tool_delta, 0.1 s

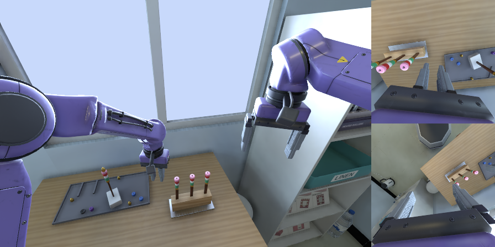R 202 250 301, 0 100 0, -97 0 25, 94. L -108 485 411, 1 100 0, -99 1 11, 23. Base. Camera 699, 0 51 86, 100 0 0

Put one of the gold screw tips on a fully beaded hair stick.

R500500500 L507560545499500501500 B500500500
